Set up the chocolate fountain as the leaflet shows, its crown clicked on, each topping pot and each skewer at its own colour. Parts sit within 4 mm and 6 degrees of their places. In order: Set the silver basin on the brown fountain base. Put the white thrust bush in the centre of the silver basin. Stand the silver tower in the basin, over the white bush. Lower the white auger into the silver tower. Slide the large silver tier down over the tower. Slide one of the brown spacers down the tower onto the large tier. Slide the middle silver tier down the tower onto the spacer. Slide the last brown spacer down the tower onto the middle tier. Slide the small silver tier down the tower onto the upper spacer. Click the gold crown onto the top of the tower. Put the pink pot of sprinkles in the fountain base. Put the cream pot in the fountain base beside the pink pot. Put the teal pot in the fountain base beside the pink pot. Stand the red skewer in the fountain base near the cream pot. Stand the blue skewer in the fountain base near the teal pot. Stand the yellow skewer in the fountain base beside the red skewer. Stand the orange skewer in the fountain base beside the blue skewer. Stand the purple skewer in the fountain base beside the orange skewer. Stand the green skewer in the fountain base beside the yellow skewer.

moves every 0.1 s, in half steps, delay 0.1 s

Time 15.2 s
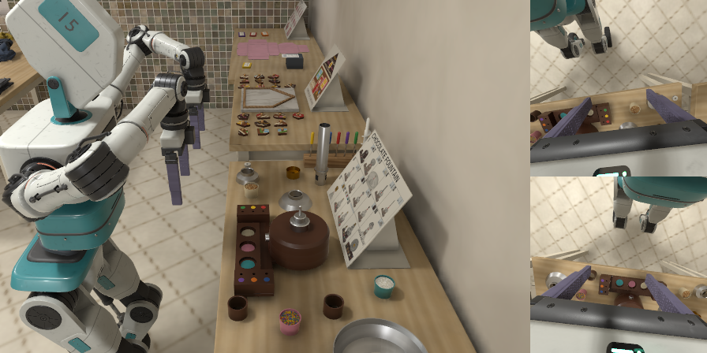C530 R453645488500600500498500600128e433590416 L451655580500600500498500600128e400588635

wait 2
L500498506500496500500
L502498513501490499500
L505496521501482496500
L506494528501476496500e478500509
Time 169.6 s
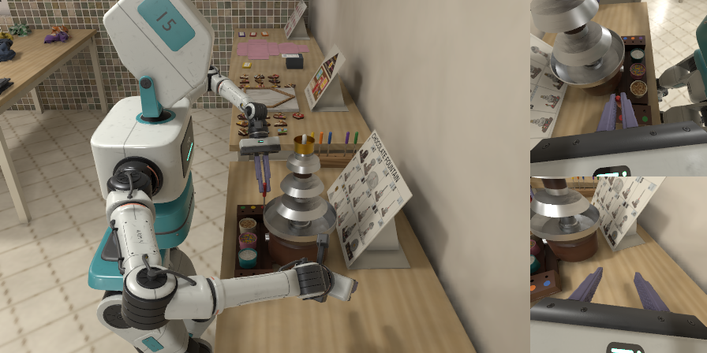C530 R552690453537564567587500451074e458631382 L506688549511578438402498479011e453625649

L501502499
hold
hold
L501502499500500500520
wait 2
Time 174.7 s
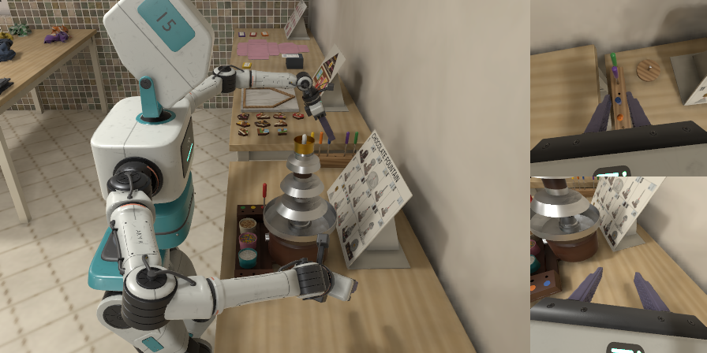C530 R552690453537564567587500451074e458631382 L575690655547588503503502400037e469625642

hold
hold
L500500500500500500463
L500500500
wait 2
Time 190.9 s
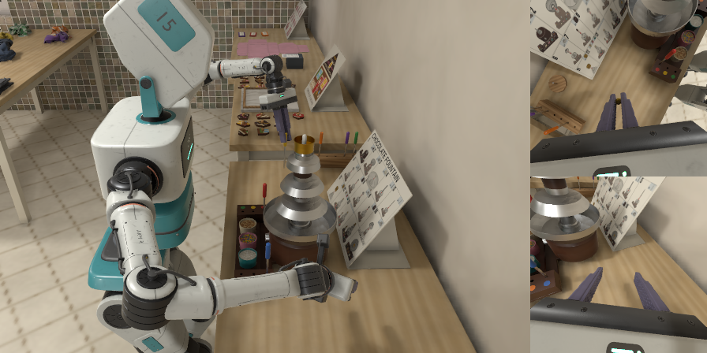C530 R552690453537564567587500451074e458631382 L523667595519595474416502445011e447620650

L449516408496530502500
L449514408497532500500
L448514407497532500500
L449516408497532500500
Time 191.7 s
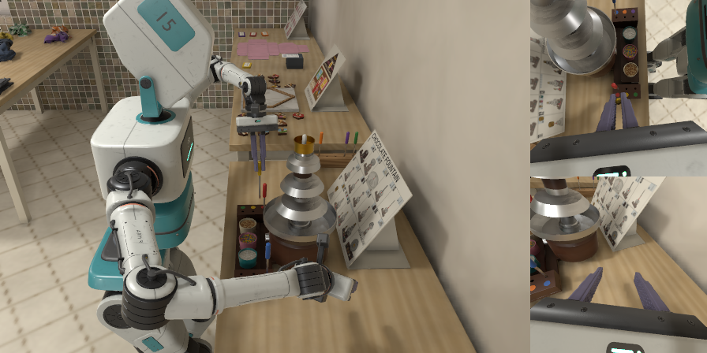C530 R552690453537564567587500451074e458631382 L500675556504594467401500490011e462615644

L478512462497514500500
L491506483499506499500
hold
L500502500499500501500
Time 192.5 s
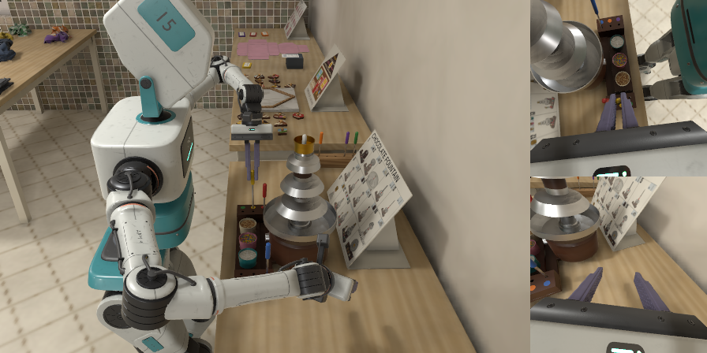C530 R552690453537564567587500451074e458631382 L496677551501594465400500497011e465615643

L500518500
L500520500
L500520500
L500526500501500501500
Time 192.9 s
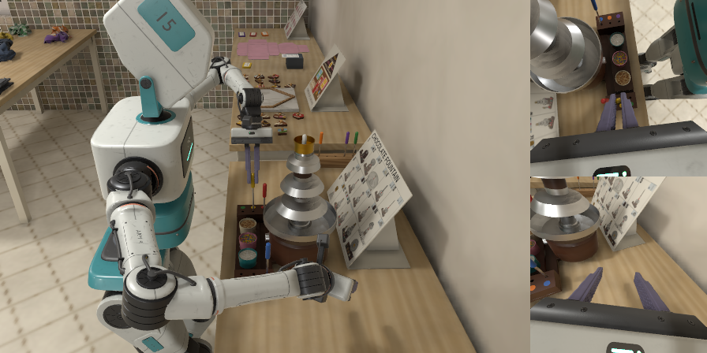C530 R552690453537564567587500451074e458631382 L496681551502594466400501497011e466616643

L503530497503500503500
L506530497
L506528497501500501500
L503520497
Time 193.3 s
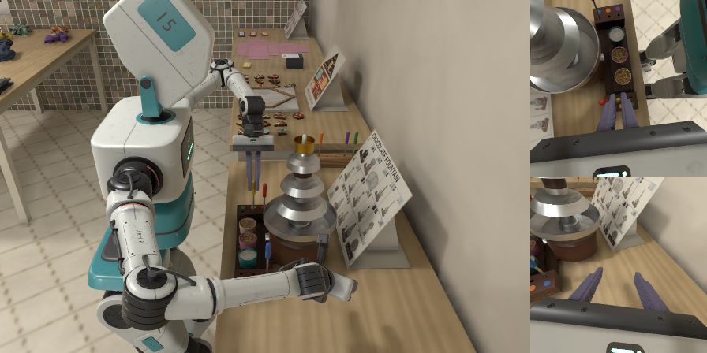C530 R552690453537564567587500451074e458631382 L497687550500595468400499497011e469618641

L501510499
L501504499
hold
hold
L501502499499500499512
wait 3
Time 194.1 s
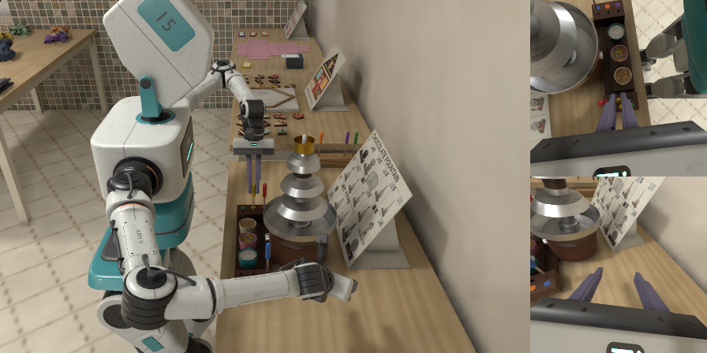C530 R552690453537564567587500451074e458631382 L497689550499595468400498497011e469618641

hold
L500500500500500500500
L500490503
L500474506e490486505
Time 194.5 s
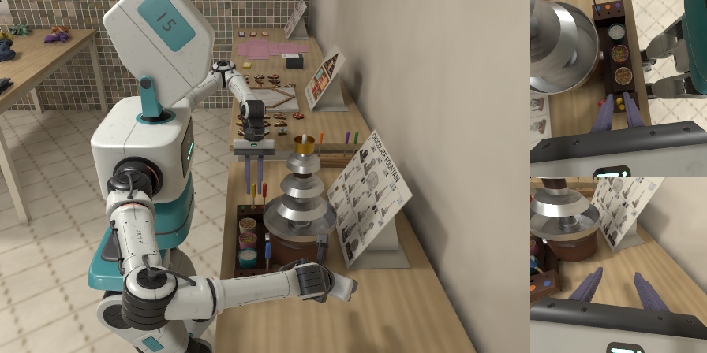C530 R552690453537564567587500451074e458631382 L497689550500595468400499497023e469618641

L499456510e485480505
L498438514e482478505
L509436531500494500513
L527452556499484501500
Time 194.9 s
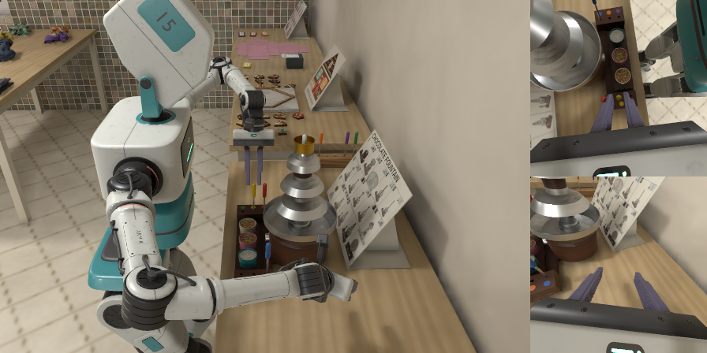C530 R552690453537564567587500451074e458631382 L498677553500595468400499496023e464614643

L540470577497476500500
L546478585496472499500
L548480589497472500500
L549482591499472499500
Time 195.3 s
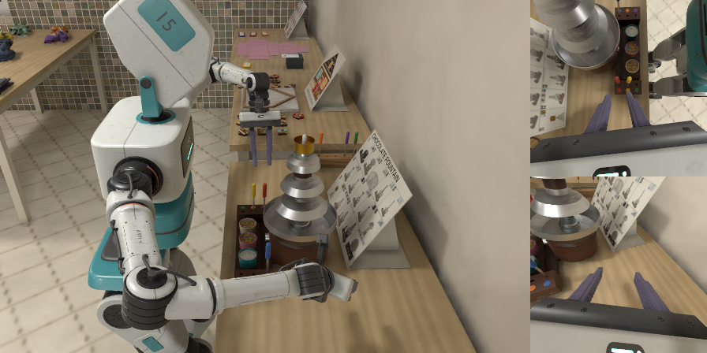C530 R552690453537564567587500451074e458631382 L507670570507594465403499478036e452619649

L549482591499472499500
L548482592499472499500
L548482592500470497500
L548480592498470496500
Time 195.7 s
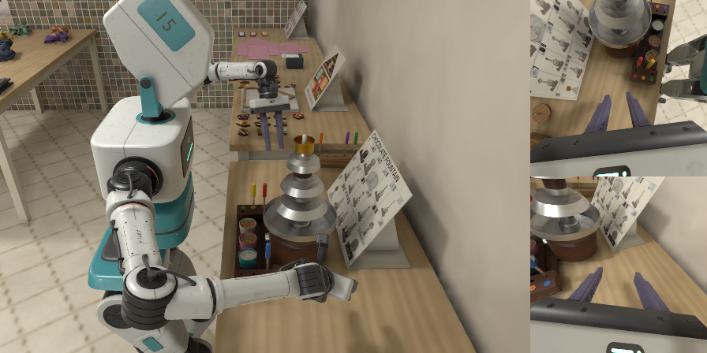C530 R552690453537564567587500451074e458631382 L518666590515593466410499457036e445622651

L545480592497470497500
L545480592499470499500
L547482593500470497500
L549488593500470497500e501494499
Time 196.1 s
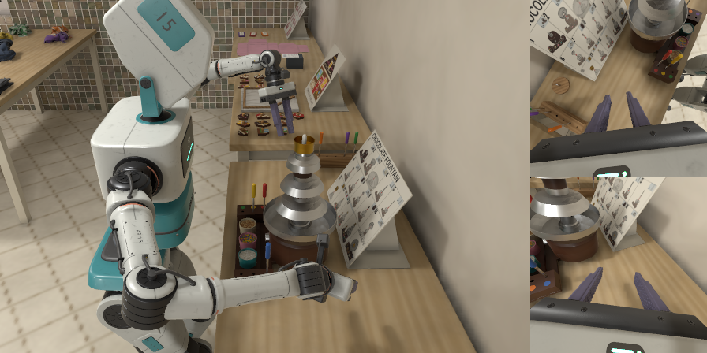C530 R552690453537564567587500451074e458631382 L528662611524592468422499437036e443623651

L554500592500470497500e508490497
L558508587500470494500
L560516585500470494500
L563522584501470496500
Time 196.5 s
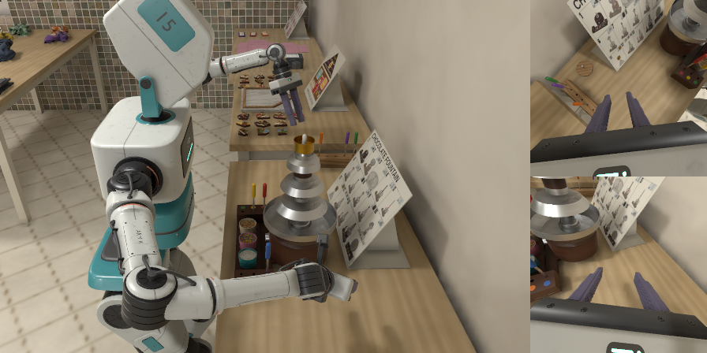C530 R552690453537564567587500451074e458631382 L540662631533590473438499421036e446621651

L565528583501468496500
L565532580500468494500
L561536572500470494500
L555544558501474496500
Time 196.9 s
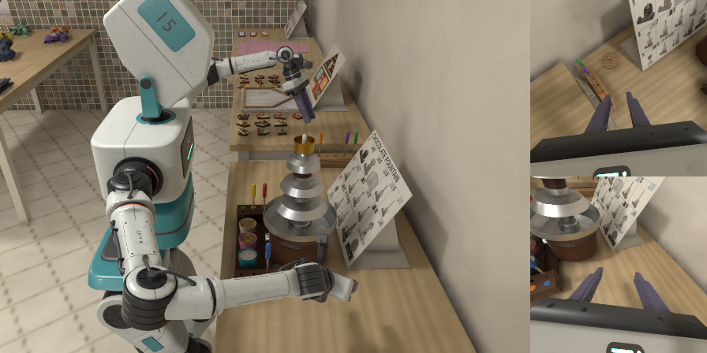C530 R552690453537564567587500451074e458631382 L554668650541589481459500409036e455621648

L543548536503482497500
L527544512
L514532500501498499500
L504514498
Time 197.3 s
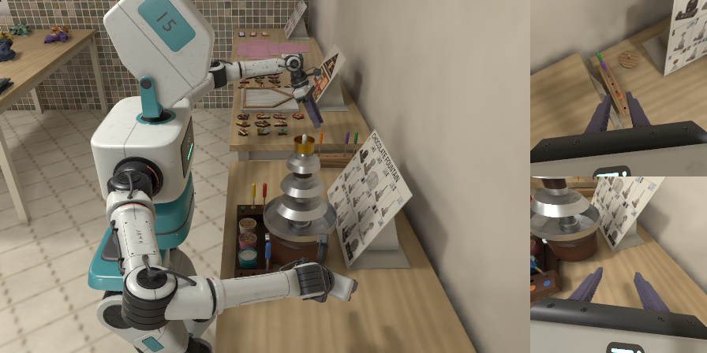C530 R552690453537564567587500451074e458631382 L562678656543589486468500405036e460622646

hold
hold
hold
hold
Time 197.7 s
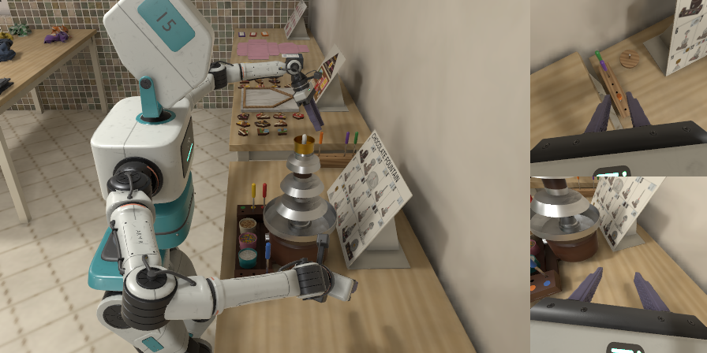C530 R552690453537564567587500451074e458631382 L562679656544589486469501405036e460622646

L503508500
L506516497
L510528495
L513538495e508502494
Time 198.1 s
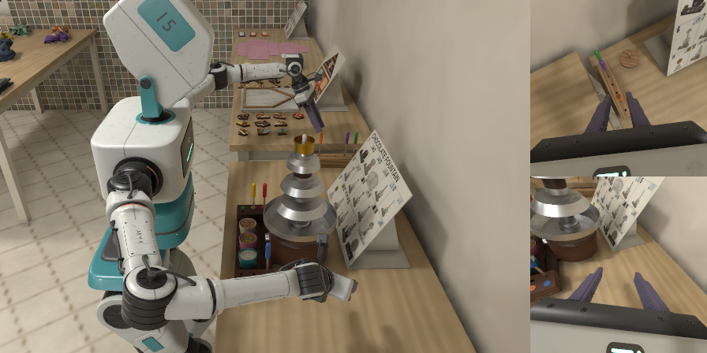C530 R552690453537564567587500451074e458631382 L564682655544589486469501405036e461623646

L511536497
L510526498
L507524498
L504520498
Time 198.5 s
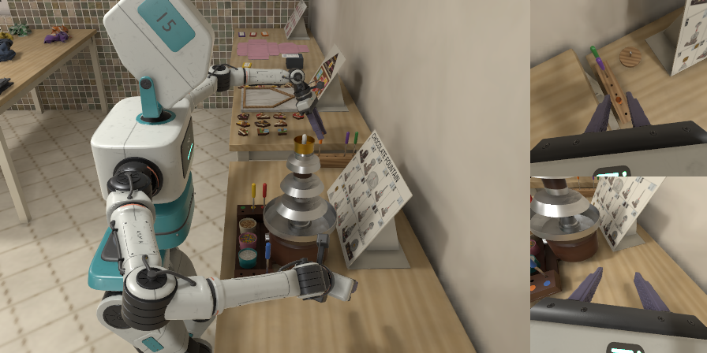C530 R552690453537564567587500451074e458631382 L566689655544589486469501405036e464624645

L503512500
hold
hold
L499500499500500500463
hold
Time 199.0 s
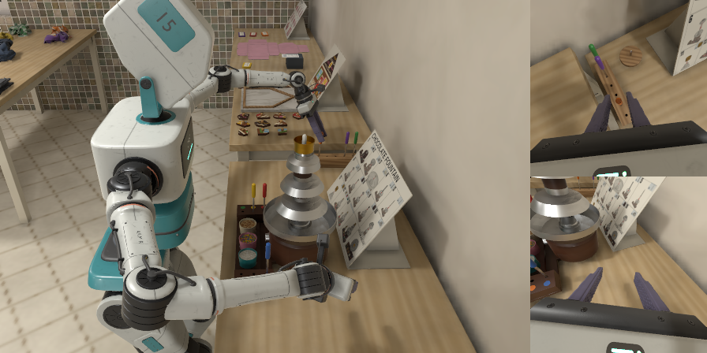C530 R552690453537564567587500451074e458631382 L566691654544589486469501405036e464625645

hold
hold
hold
hold
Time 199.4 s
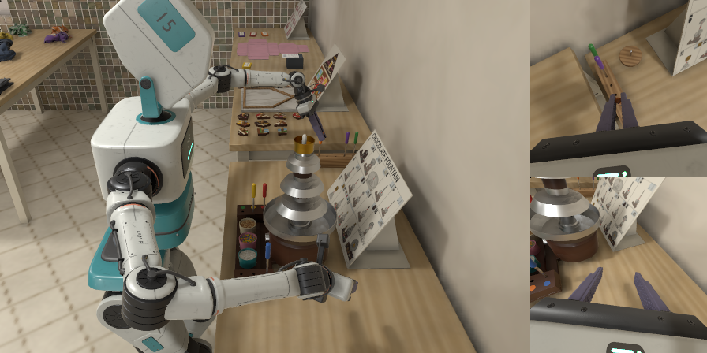C530 R552690453537564567587500451074e458631382 L566691654544589486469501405011e464625645

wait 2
L501484499
L501466499
L503452500
L500442497500502500500
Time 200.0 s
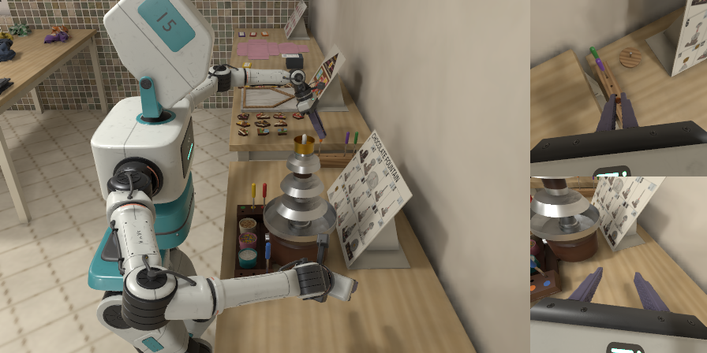C530 R552690453537564567587500451074e458631382 L566686654544589486469501405011e464623644

L492432482500506500500
L479428464500512500500
L463438443500516500500
L453454425500518500500
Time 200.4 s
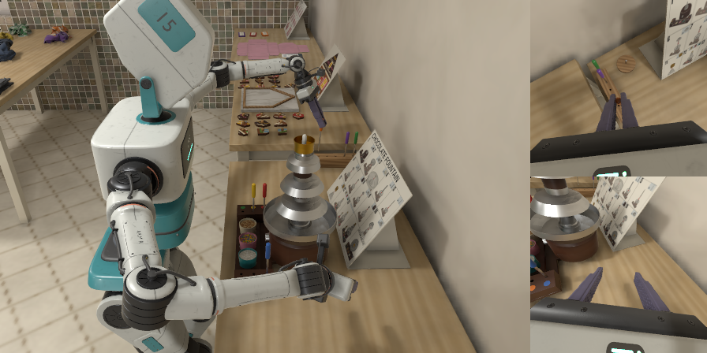C530 R552690453537564567587500451074e458631382 L563671649543589484463501407011e459619646

L445466415497518500500
L444474411497518500500
L444482408497518500500
L444486405499518501500
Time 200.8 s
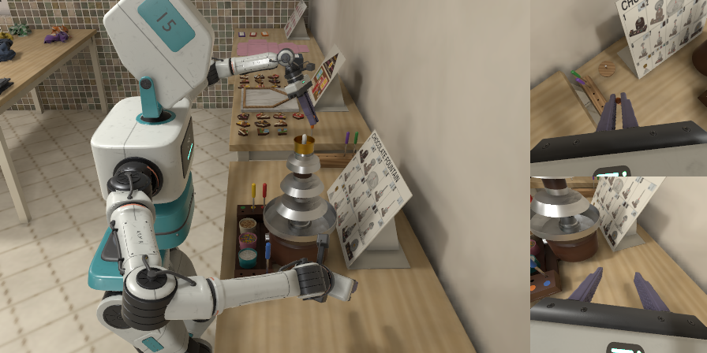C530 R552690453537564567587500451074e458631382 L551664630542588478451502413011e449621650

L446486405499518501500
L446486405497518503500
L448486404496520502500e487496502
L451486404497520500500e494492500
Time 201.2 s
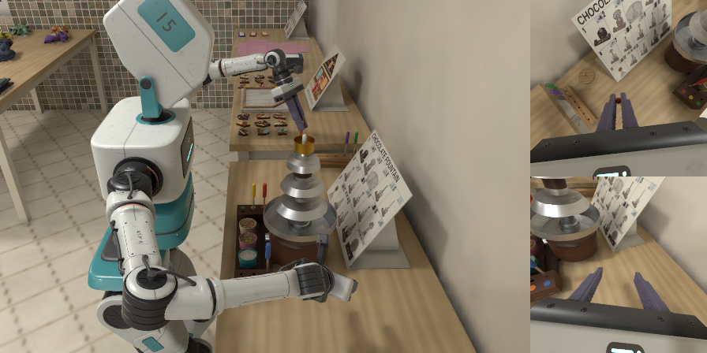C530 R552690453537564567587500451074e458631382 L538660609538588473440501420011e444622651

L452482402499518501500e504490498
L455480402499518501500e511486497
L458478402497518500500
L459478401497518500500
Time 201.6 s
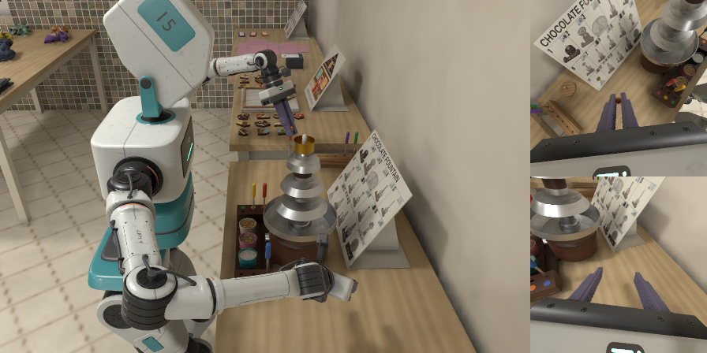C530 R552690453537564567587500451074e458631382 L528656588534588467429501429011e446619650

L462476401499518501500
L465474401499518501500
L465474401497520500500
L467476400497520500500e547460473
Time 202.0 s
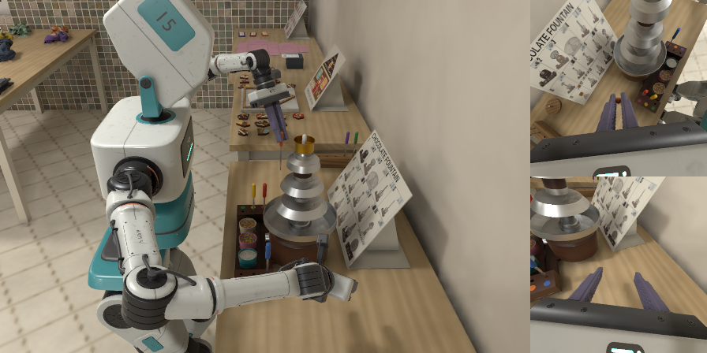C530 R552690453537564567587500451074e458631382 L519651566529588463420501440011e456612646

L469478399497518500500e551456466
L470480398499518499500e555456459
L472482399499518499500e558456450
L473486397497518500500e556458446
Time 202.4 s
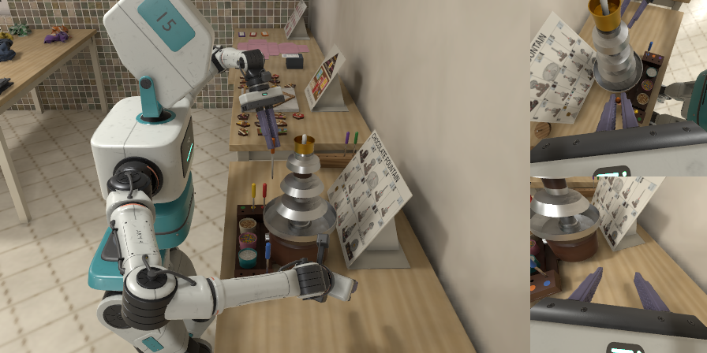C530 R552690453537564567587500451074e458631382 L512646543524588459413501452011e468602637

L474494396497518500500e558462439
L476502397497518500500e559470435
L477514399497518500500e556474429
L479524400497518500500
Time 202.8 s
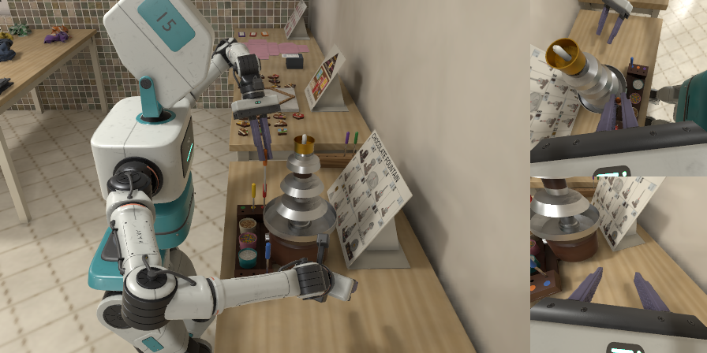C530 R552690453537564567587500451074e458631382 L506645520518588455407500464011e481594622

L480536402497518500500
L482546406499518499500
L486556413499518499500
L489562415497518500500
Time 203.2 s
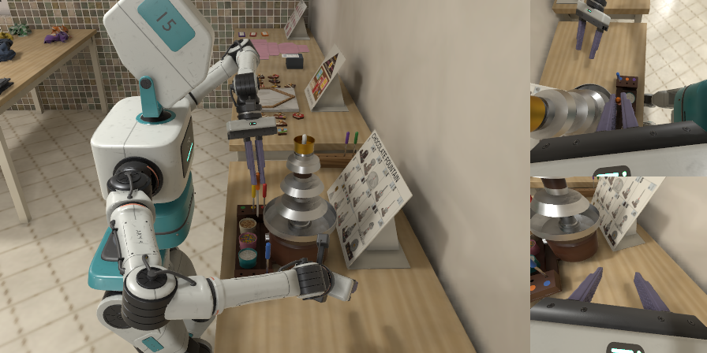C530 R552690453537564567587500451074e458631382 L501654499511588453403500478011e493593603

L493568420497518500500e539522427
L496570425496518499500e533528427
L498564435497516497500e531538438
L501556449499514499500e524536448
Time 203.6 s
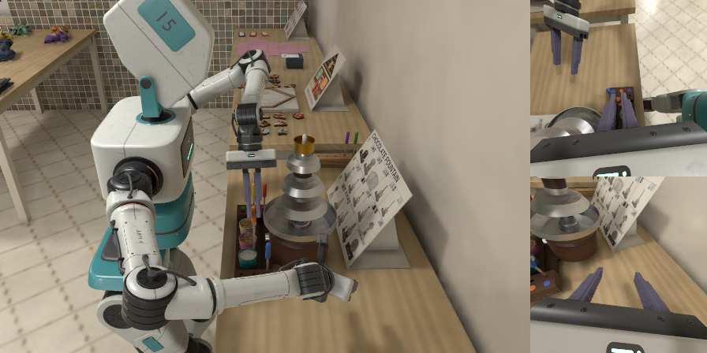C530 R552690453537564567587500451074e458631382 L499669481504587451400500491011e501600587

L505536469
L505514486499502499500
L503504497
hold
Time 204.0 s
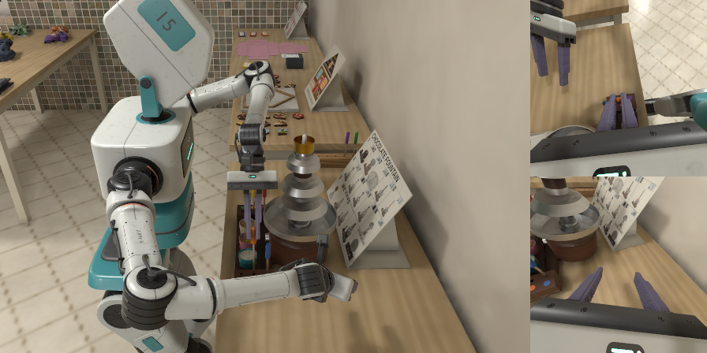C530 R552690453537564567587500451074e458631382 L499676475502587450400500497011e502603582

hold
hold
hold
L500508503
L500518503
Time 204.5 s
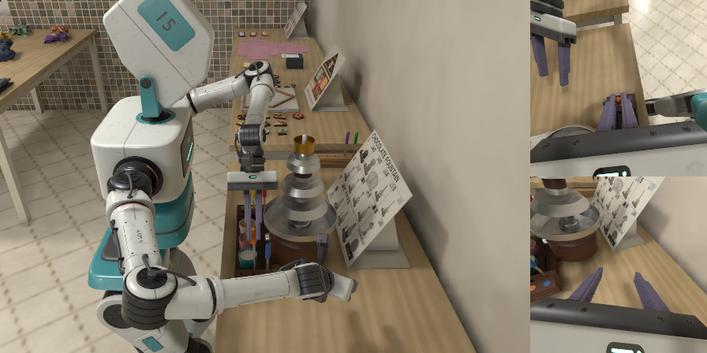C530 R552690453537564567587500451074e458631382 L499677475502587450400501496011e503603582

L499520501499500501500
L499520499
L501526499501500501500
L504532498503500503500
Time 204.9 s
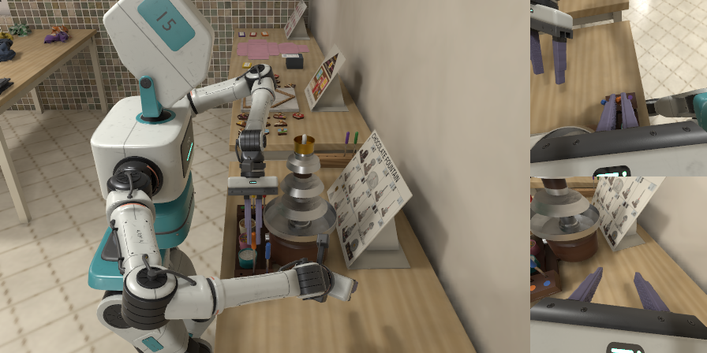C530 R552690453537564567587500451074e458631382 L499682475501587450400499496011e503606581

L504530496503500503500
L504528496
L503520500
L503510500500500500500
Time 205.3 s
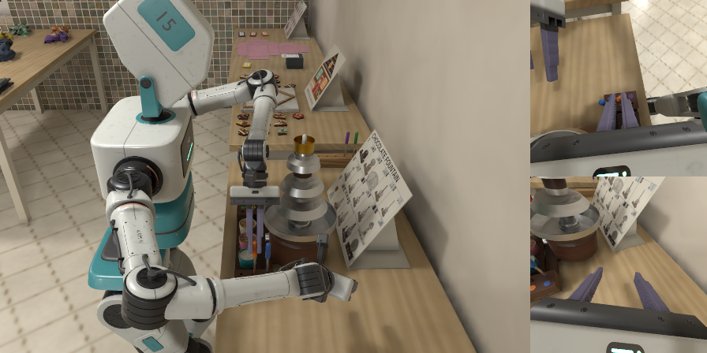C530 R552690453537564567587500451074e458631382 L500688475500588452400498497011e505609580

hold
hold
hold
L501500499501500499513
hold
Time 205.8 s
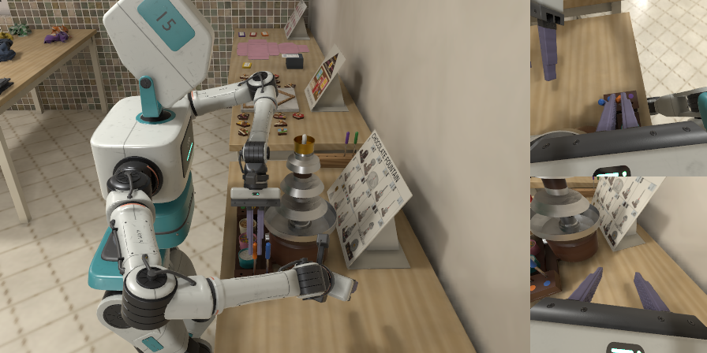C530 R552690453537564567587500451074e458631382 L500688474499588452400497497011e505610579

hold
L501500501499500499500
hold
hold
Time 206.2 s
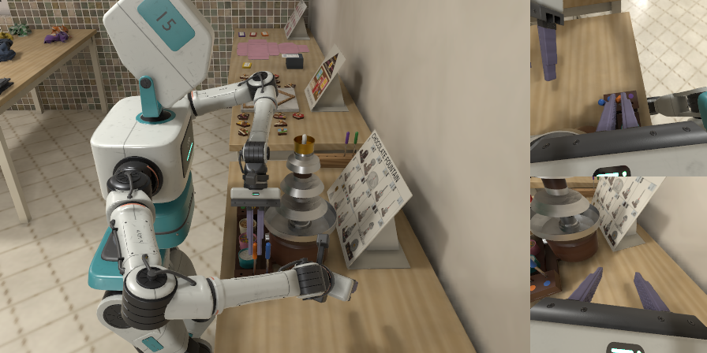C530 R552690453537564567587500451074e458631382 L500688475499588452400497497011e505610579

hold
hold
L499492501
L499474507
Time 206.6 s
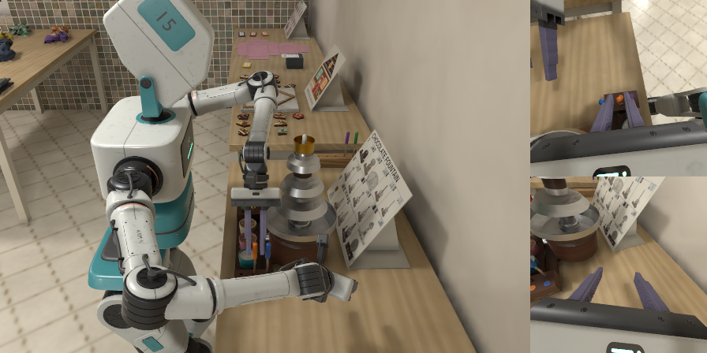C530 R552690453537564567587500451074e458631382 L500688475500588452400498497024e505609580

L499452516499500501500
L499432524499498501500
L498420537499492501512
L499418554497482500500
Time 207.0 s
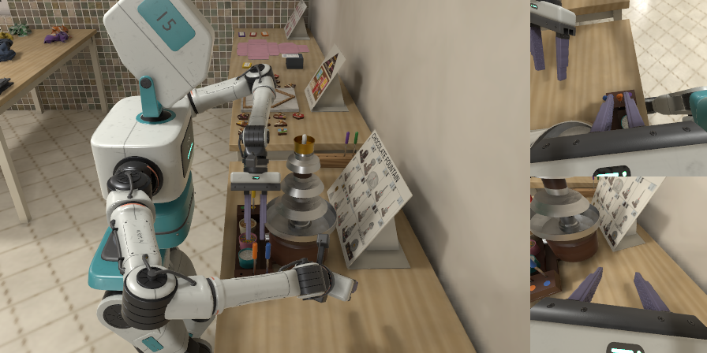C530 R552690453537564567587500451074e458631382 L500673480501587451400497493024e502603588

L499428574496478499500e459452582
L500444591496476499500
L503460599496476499500
L507472603496476499500
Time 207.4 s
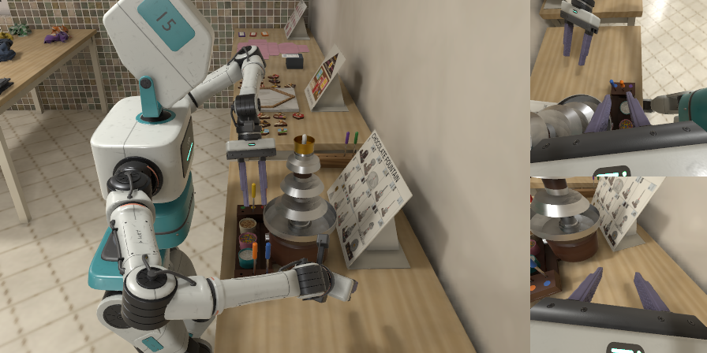C530 R552690453537564567587500451074e458631382 L500660499511585448403498476036e491596609

L514482607497476500500
L523488607497476500500
L530494605497476497500e423530590
L538500605497476497500e422534577
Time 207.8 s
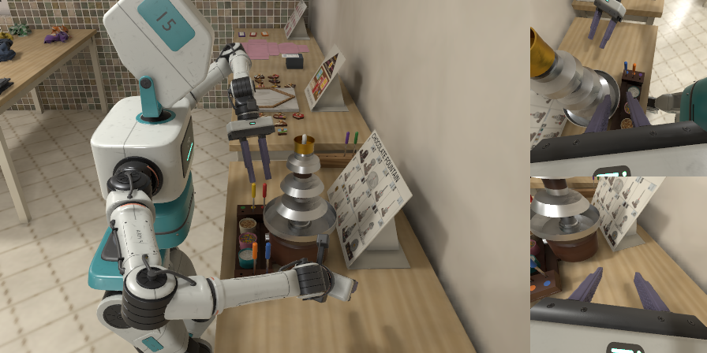C530 R552690453537564567587500451074e458631382 L505657523523582448409498458036e476601631

L547504602499476499500e427538566
L552506599499476499500
L559508597497474497500
L561512596497474497500
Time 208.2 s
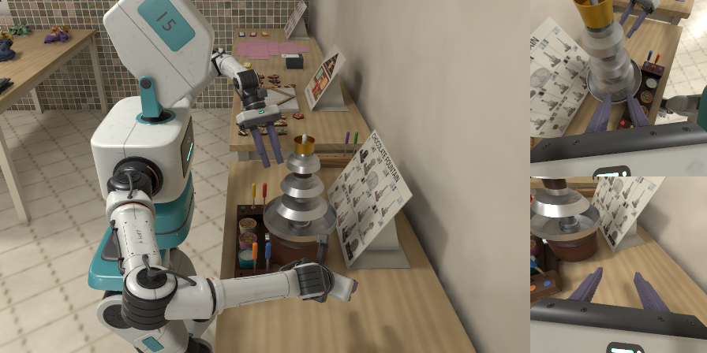C530 R552690453537564567587500451074e458631382 L517658545534580451419498442036e460611644

L564512593498476496500
L565512592498476496500
L568512591498476496500
L569514590498476496500
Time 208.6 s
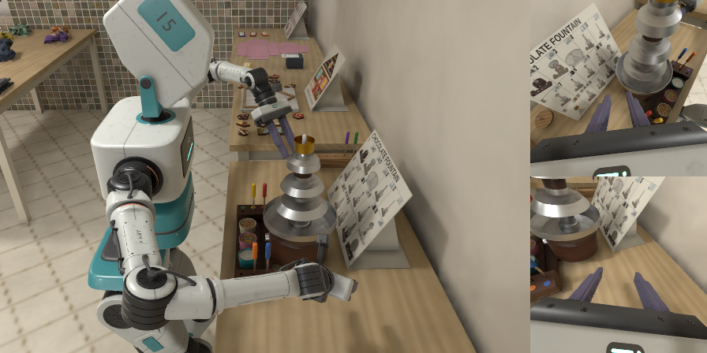C530 R552690453537564567587500451074e458631382 L532660565544578456431499428036e451618649

L569514590498476496500
L568514589500474494500
L566512590500474494500e489502503
L566512590498476496500
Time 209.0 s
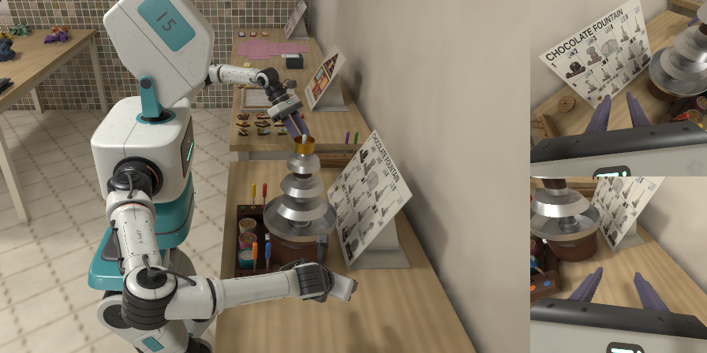C530 R552690453537564567587500451074e458631382 L547664585554576464446500416036e448621650

L566510593498476493500
L564512593500476494500
L564512593500476494500
L564510593500476494500
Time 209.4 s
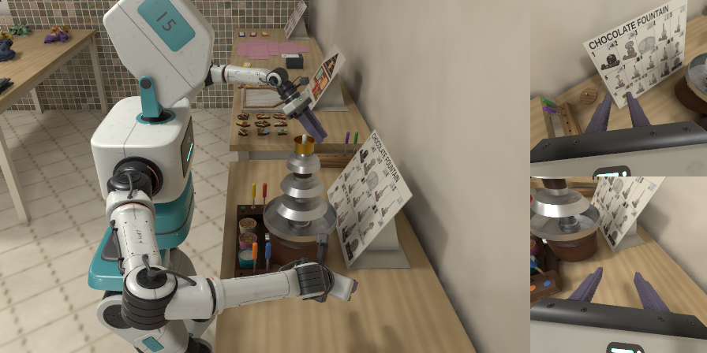C530 R552690453537564567587500451074e458631382 L562666606562574474461500408036e449622650

L562510594500476494500
L559510594500476494500
L559510594501476493500e528492491
L561510596501476493500
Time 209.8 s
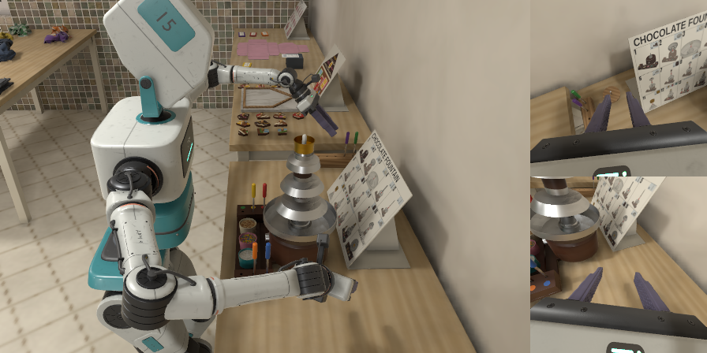C530 R552690453537564567587500451074e458631382 L575669628569571485479501402036e455621648

L561508596501476493500
L558512596500476494500
L556516589500476494500
L553520578503480494500
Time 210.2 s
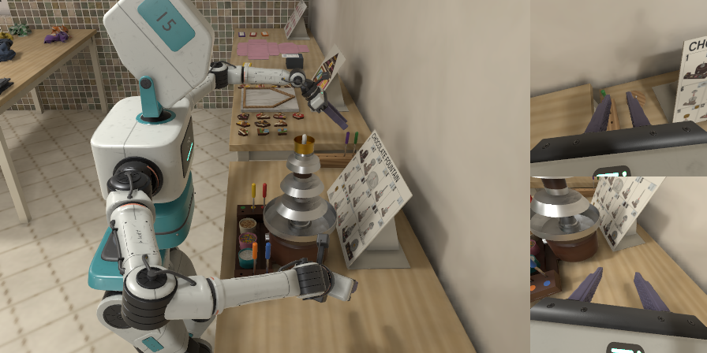C530 R552690453537564567587500451074e458631382 L588672649573568498496501400036e464622644

L545526554501486496500
L532532525500492497500
L518526504
hold
